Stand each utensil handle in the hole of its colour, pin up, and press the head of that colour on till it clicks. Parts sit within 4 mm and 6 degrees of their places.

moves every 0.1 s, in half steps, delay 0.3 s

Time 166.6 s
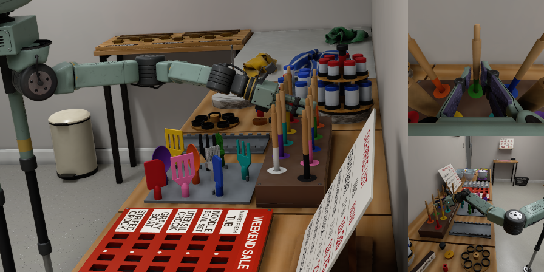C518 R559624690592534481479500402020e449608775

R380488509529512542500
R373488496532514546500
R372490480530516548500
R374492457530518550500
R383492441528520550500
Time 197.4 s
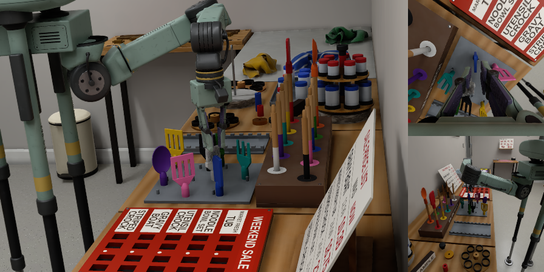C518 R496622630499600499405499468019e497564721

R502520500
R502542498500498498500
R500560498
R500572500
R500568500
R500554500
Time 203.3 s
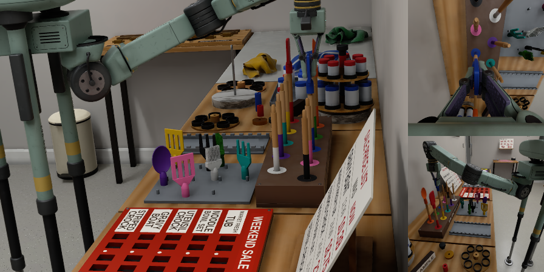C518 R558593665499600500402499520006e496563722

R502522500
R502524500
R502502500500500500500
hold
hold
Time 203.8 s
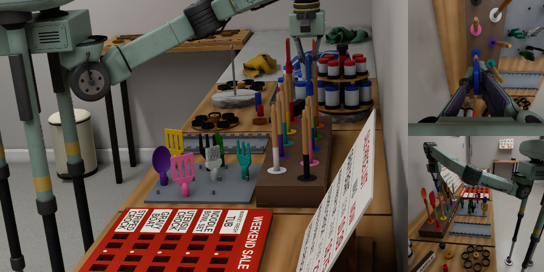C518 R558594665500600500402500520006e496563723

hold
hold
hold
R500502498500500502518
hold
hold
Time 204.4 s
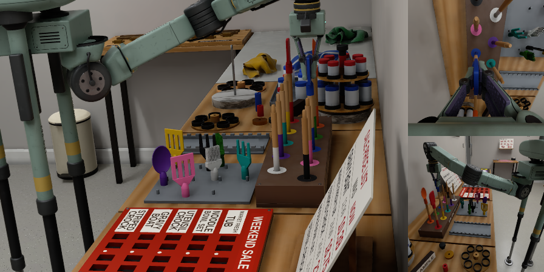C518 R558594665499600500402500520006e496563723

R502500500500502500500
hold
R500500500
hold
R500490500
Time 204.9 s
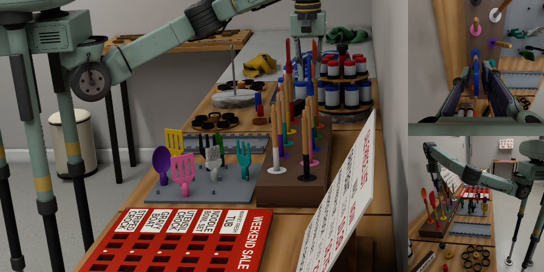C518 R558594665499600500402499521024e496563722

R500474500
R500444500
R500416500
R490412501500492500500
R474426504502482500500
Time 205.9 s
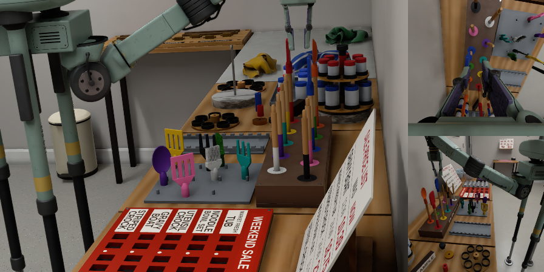C518 R548576667499600500400499501024e490553725

R394588510498442504500
R400590510498442502500
R400594508500442502500e473528562
R402594507500442502500e482538554
R404596505498442502500e486542549
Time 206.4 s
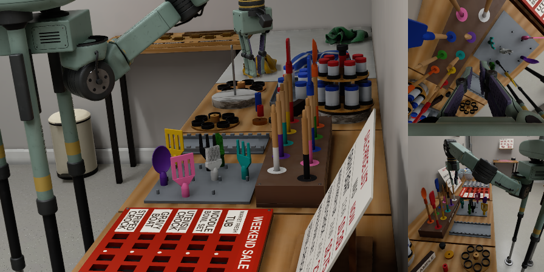C518 R520595671500600500412500453015e480554749

R408592505498444502500e491546541
R416586504500450502500e492538533
R436566503500462502500
R456546503500474502500
R476524502498486502500
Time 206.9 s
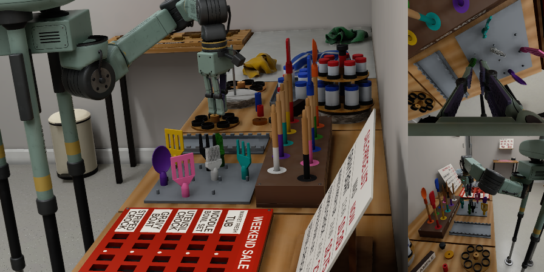C518 R497618673500600500444500417015e477564760

hold
hold
hold
R500506498
R502516498
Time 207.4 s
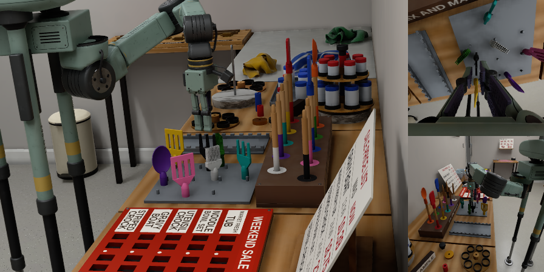C518 R491624673499600500455499411015e476564762

R502534498502502498500
R500548498
R500556500
R500554500
R500540500
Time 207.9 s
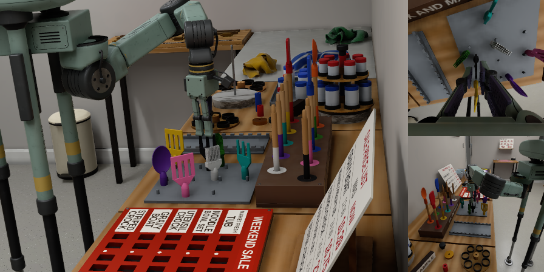C518 R491630673500600501454501411015e477566762

R500524500
R500512500
hold
hold
R500498500500500500485
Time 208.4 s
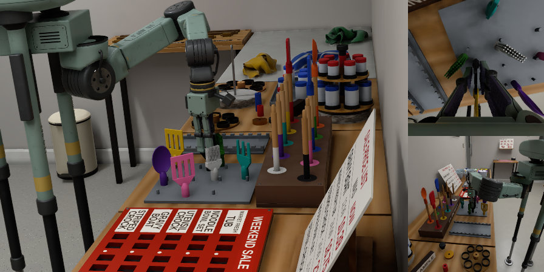C518 R491640673500600501454501411015e479570762

hold
R500500500
hold
hold
hold
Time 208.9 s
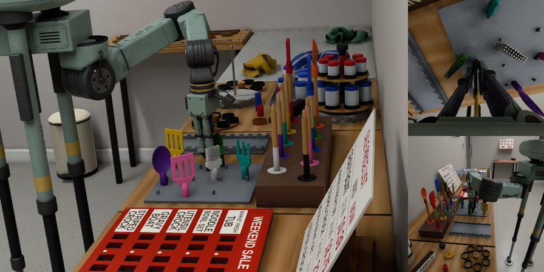C518 R491640673500600501454501411006e479570762

hold
hold
R500486500
R502468498500502500500
R509438491500514500500
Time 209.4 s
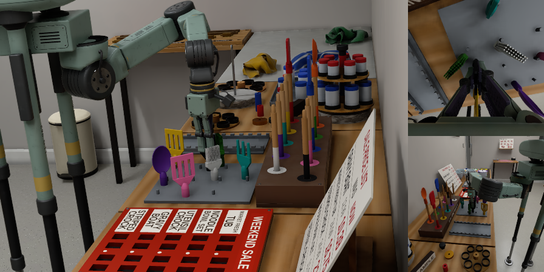C518 R491640673500600501454501411005e479570762

R517414481500528500500
R531402460500538502500
R546406440500544502500
R557414427500548500500
R562422419500548500500
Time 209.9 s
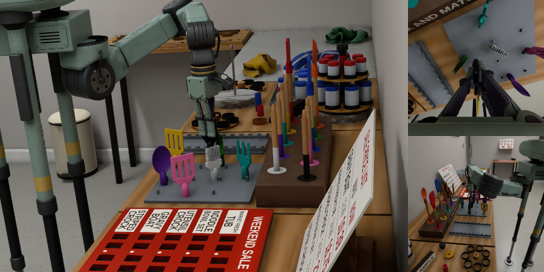C518 R494623669500600500440500420005e480564758

R566428415500548500500
R570434412500548498500
R572438412500548498500
R572440412498548498500
R576442412498548498500
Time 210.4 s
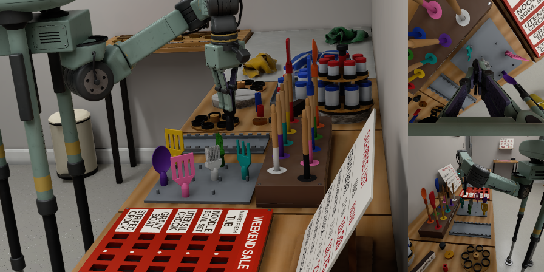C518 R510603648499600501412499452005e491560734

R580442414500548498500
R584446419500548496500
R589450427500546496500
R590464447500542496500
R590478465500536498500
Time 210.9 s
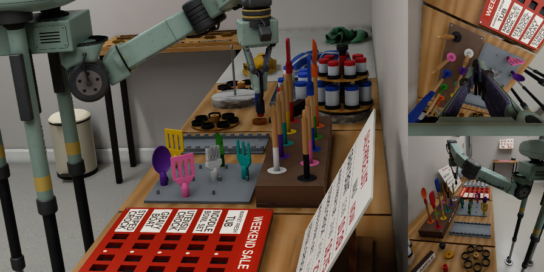C518 R529587626498600501400498493005e496558703

R569498483500526498500
R542514493500516496500
R520514498
R508508499
hold
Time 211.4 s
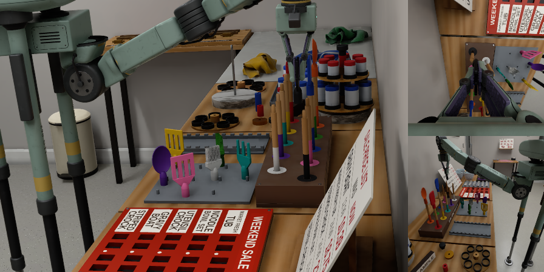C518 R547584617499600500402499520005e491558678

hold
hold
R500504502
R500508502
R502510502
R502512500
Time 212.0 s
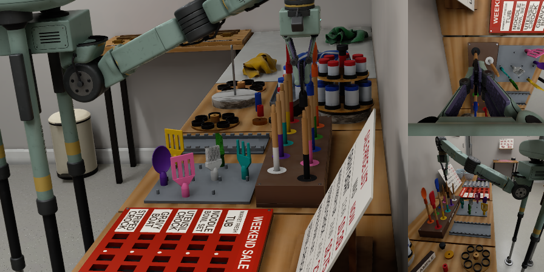C518 R548585617500600500402500521005e492558679

R500512500
R500512500
R500512502
R500512500
R498512500
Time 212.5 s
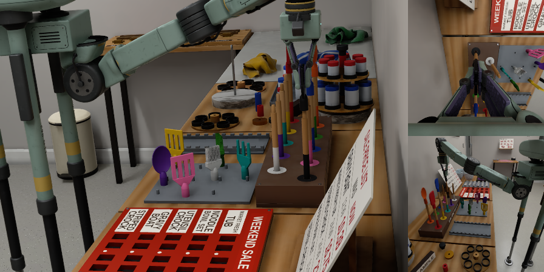C518 R548587617500600500402500521005e493560681

R500514500
R502514500
R502514500
R500516500
R500520500
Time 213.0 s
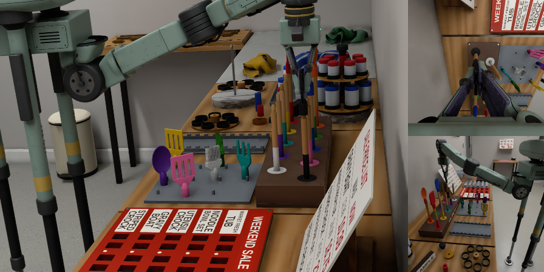C518 R548590617500600500402500521005e494561682

R502522500
R502522500
R502526500
R502528500
R504502498
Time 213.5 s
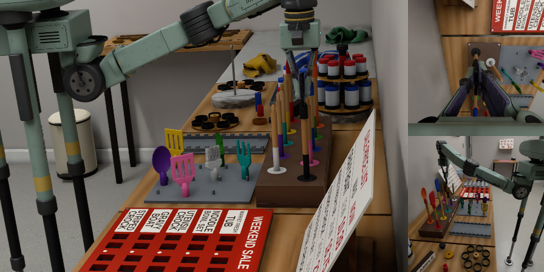C518 R547592617500600500402500521005e495562684

hold
hold
hold
R500502502
hold
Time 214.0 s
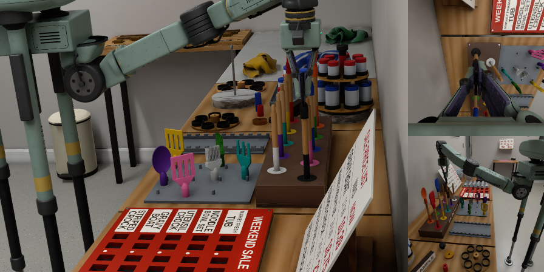C518 R548592617500600500402500521005e494562683

R500502500500500500518
hold
hold
R500500500
hold
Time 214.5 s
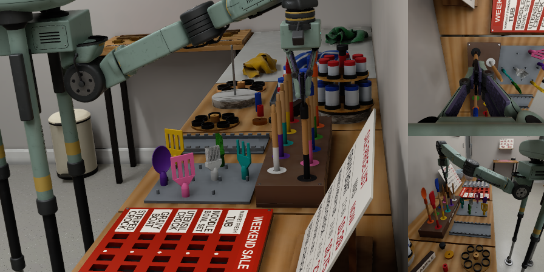C518 R548592617500600500402500521009e495562683

hold
R500492500
R500478500
R500454500
R500428500
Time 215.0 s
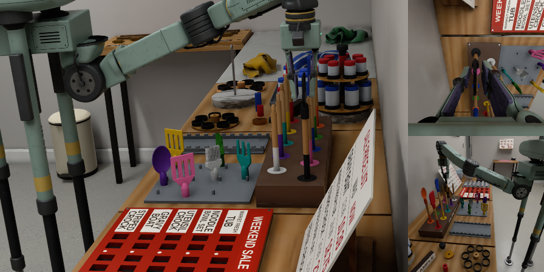C518 R548592617500600500402500521024e495562683

R486420501502498500500
R464434505502494500500
R451466518500490500500
R447504536500488500500e522486611
R446534550500486500500
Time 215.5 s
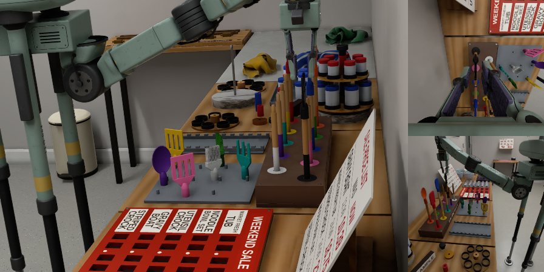C518 R546577617499600500402499520024e489554676

R439554565500484502500
R434566577500482502500
R434572585500482502500
R434574587498482502500
R437576589498482502500
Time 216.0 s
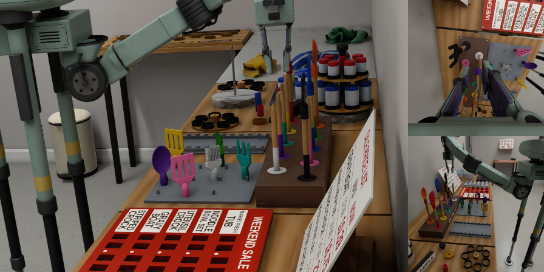C518 R532582629501600501400501509024e494554707

R440574587500482504500
R438576587500482504500
R439576589500480502500
R439578591500480502500
R440576587500482502500
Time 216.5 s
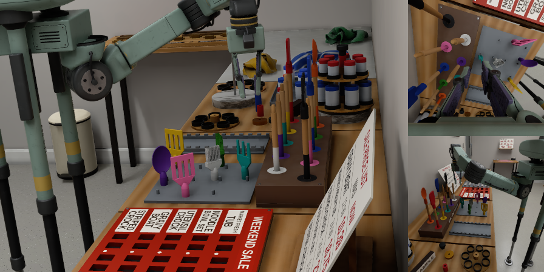C518 R517600651501600501400501493024e490560738

R444570580500484502500
R451562574500484502500
R464546555500488502500
R478530534500494502500
R489514515
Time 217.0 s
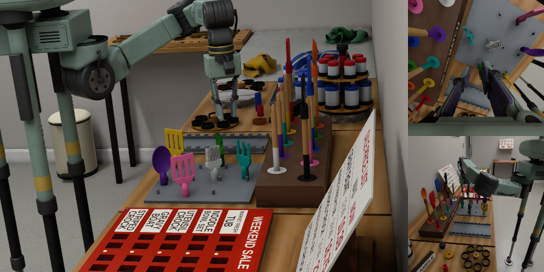C518 R502619673501600500403501477024e478568761

R496504504
hold
hold
R500508500
R502520498
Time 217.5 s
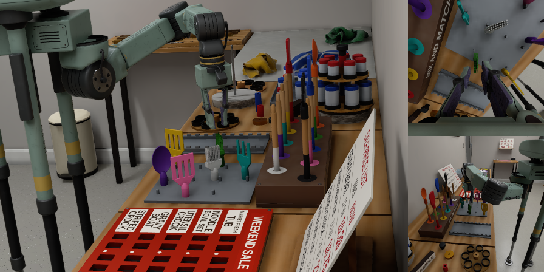C518 R499624679500600500404500473024e475571766

R502538498
R502554498498500500500
R500562500
R500562502
R500546500
R500530500
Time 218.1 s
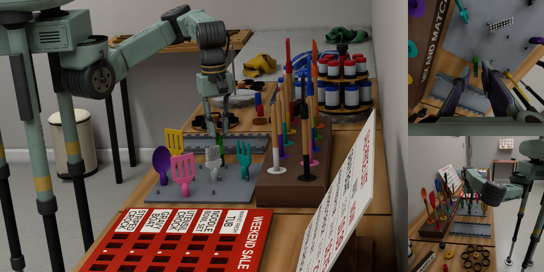C518 R499631679499600500404500473024e476574766

R500514500
hold
hold
R500498500500500500476
hold
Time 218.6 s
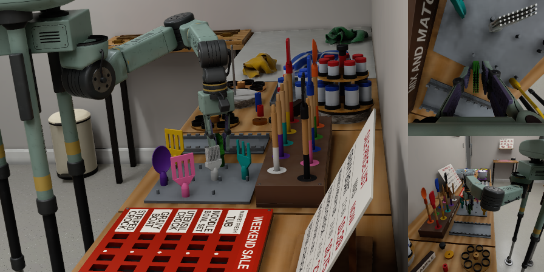C518 R499642679499600500404499473024e477579767

R500500500
hold
hold
hold
hold
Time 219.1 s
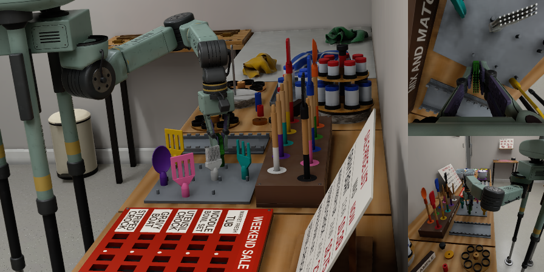C518 R499642679499600500404499473012e477579767

hold
R500486500
R502468500500502500500
R510436503500506500500
R521410506500512500500
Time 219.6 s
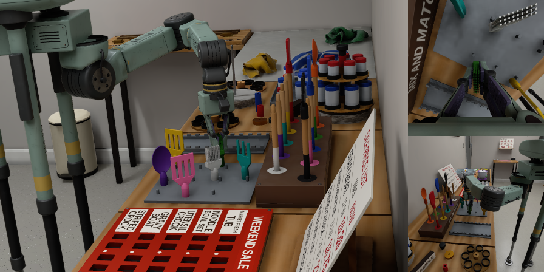C518 R499642679499600500404499473011e477578767

R541396513500516500500
R562396519500518500500
R580400526502520500500
R588412527502520500500
R596416529502520500500
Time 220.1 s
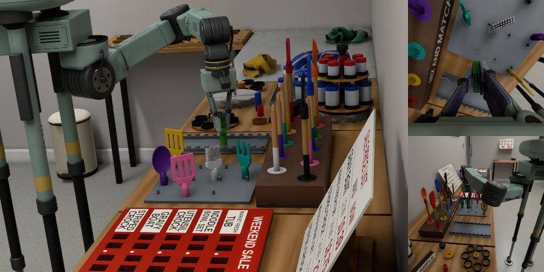C518 R505622681500600499402500482011e475570766

R601420530500520500500
R603426530500520498500
R604430528502520498500
R610436522502520498500
R613442515502520498500
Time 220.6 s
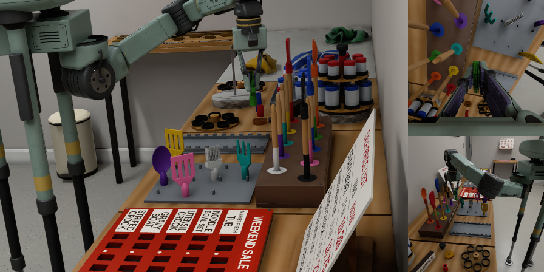C518 R526602687498600500400498498011e479565759

R609458504502518498500
R596478493502516496500
R569500489502512496500
R540514493
R516514499502502498500
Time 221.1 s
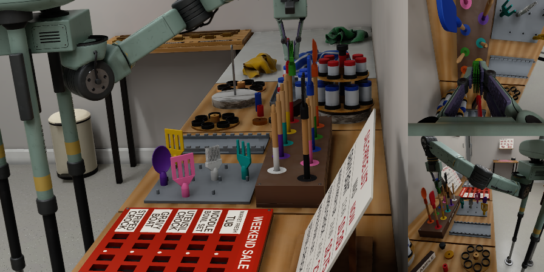C518 R556585691498600499401498516011e490560737

hold
hold
hold
R502502498
R502506498
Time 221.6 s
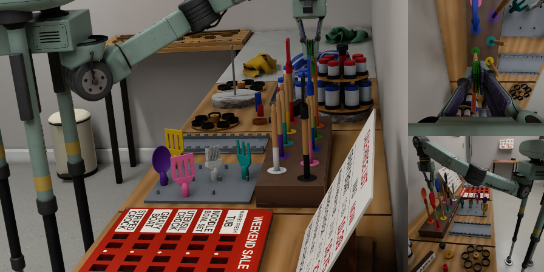C518 R563587689499600500402499520011e492560733

R502510496
R500510498
R500510498
R500512500498500500500
R500512500
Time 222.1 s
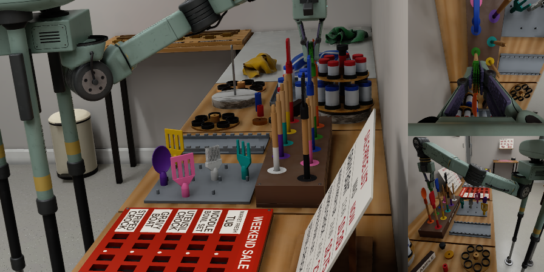C518 R563588688499600500402499520011e492561733

R500512500
R500512500
R500512500
R500514500
R500516500
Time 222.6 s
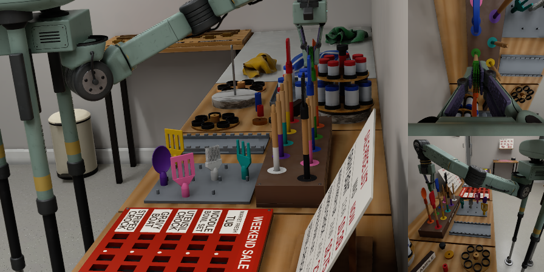C518 R563591688499600500402500521011e492563734

R500516500
R500516500
R502520500
R502522502
R502522502
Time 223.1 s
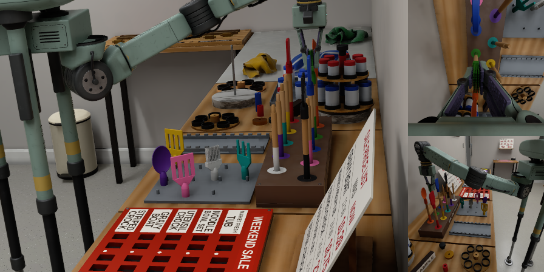C518 R563593688500600499402500520011e492564736

R502526500
R502502500
R504502500
hold
hold
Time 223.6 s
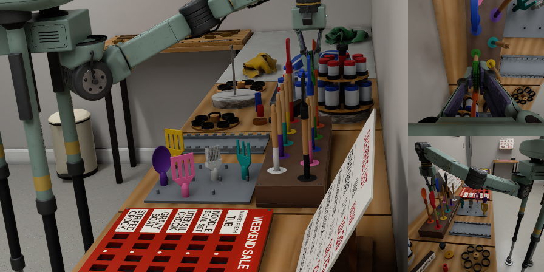C518 R563594689500600500402500520011e492564736

hold
hold
R500502500500500500518
hold
R500502500
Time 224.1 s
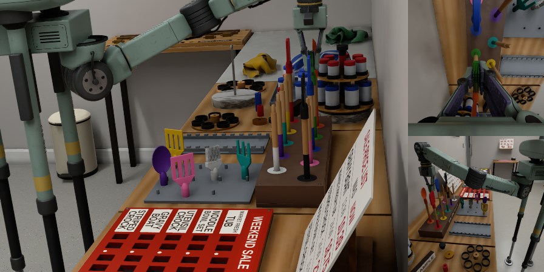C518 R563594688499600499402500520011e493564735

hold
hold
hold
R500498500
R500486500
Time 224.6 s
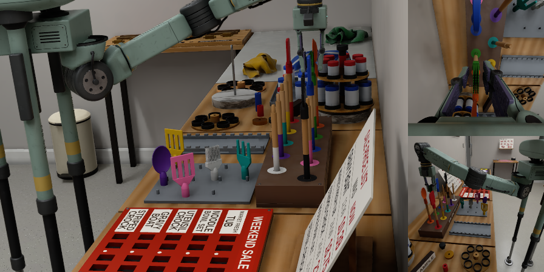C518 R563594688499600499402500520029e492564736

R500470500
R500442500
R496422500
R476424504500492500500
R454448503502484500500
R439492495502476500500
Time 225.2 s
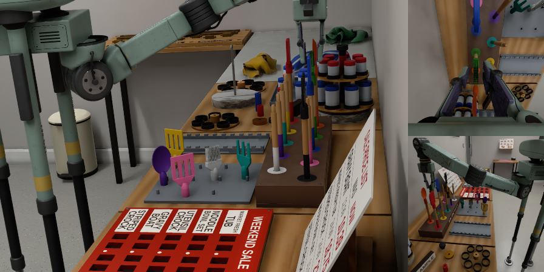C518 R563584689499600499402499520029e492559731

R432530475500472500500
R429562457500468500500
R426576445500464500489
R427582437498462502500
R427586433498460502500
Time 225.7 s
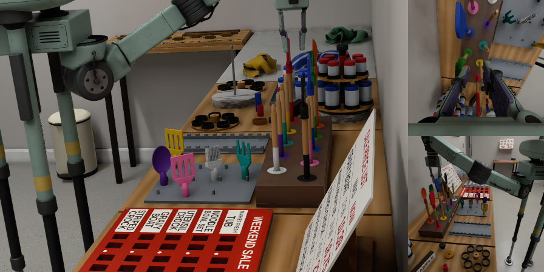C518 R548584685501600500400501500029e487557742

R431584433498462502500
R433584433498462502500
R433586433498462500500
R433586433498462500500
R439580436498464500500
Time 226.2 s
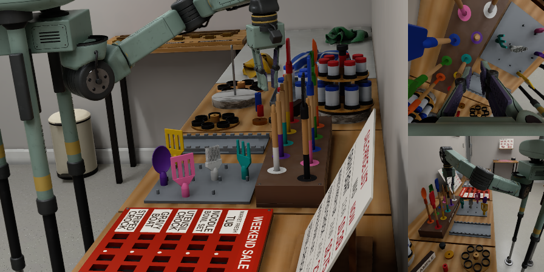C518 R530604669500600500406501467018e487562746

R448570444498468502500
R461550459500478502500
R474532474500488500500
R489512489498494500500
hold
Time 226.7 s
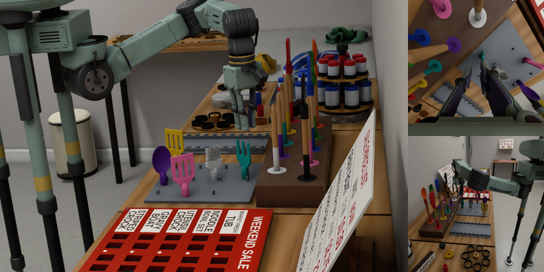C518 R515623655500600501419500441018e490565741

R502500500
hold
hold
hold
R500508500
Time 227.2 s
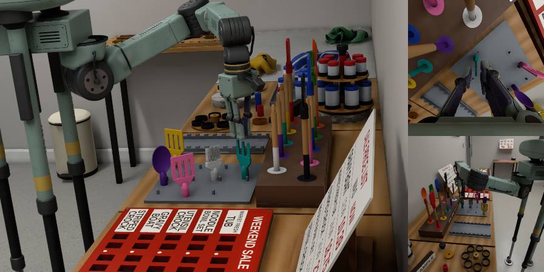C518 R513625653500600500421500439018e491565741

R500520500
R500538500
R500552500
R500560500
R500560498
R500546500
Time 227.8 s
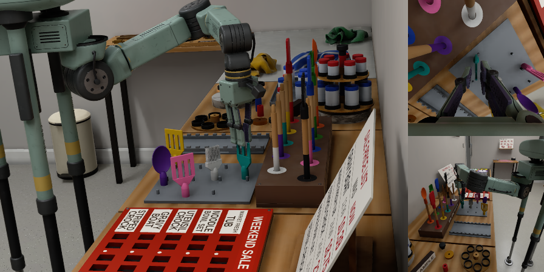C518 R514632653500600500421500439018e492568741

R500528500
R500512502
hold
R500500500
R500500500500500500482
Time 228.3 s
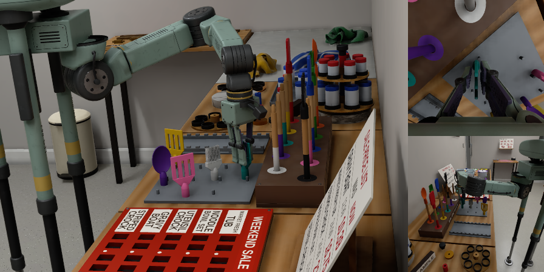C518 R514642653500600500421500439018e493573741

hold
R500500500
hold
hold
hold
hold
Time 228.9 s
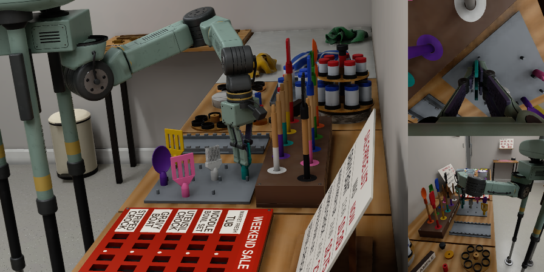C518 R514642653500600500421500439006e493573741

hold
R500488500
R500470500500502500500
R504440504500512500500
R509416509500524500500
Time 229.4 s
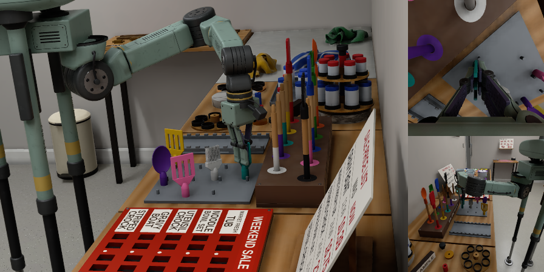C518 R514642653500600500421500439005e493572741

R520400521500534500500
R532396532502540500500
R543394543502544500500
R550398550500546500500
R554404556500546500500
